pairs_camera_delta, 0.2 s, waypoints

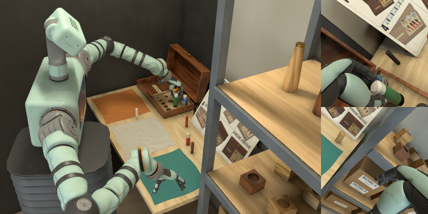R 28 296 1321, -1 81 59, 97 -13 19, 81, tips 13 -10 103, 18 89 104, 3 90 105. L 84 -63 1980, 0 82 57, -99 8 -12, 15, tips 13 -24 104, 18 -54 105, 4 -49 105. Base. Camera 1218, 0 -81 -59

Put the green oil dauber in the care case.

R: position x=+0 y=+0 z=+0 rotation rx=+0.1 ry=+0.0 rz=+0.0 thumb thumb_x=+0 thumb_y=+0 thumb_z=+0 index index_x=+0 index_y=+0 index_z=+0 middle middle_x=+0 middle_y=+0 middle_z=+0 | L: position x=+0 y=+3 z=+3 rotation rx=-1.2 ry=+0.0 rz=+0.0 grip=-15 thumb thumb_x=+1 thumb_y=-9 thumb_z=-2 index index_x=-1 index_y=+8 index_z=-3 middle middle_x=+0 middle_y=+1 middle_z=+0 | base forward=+0 left=+0 turn_left=+0.0
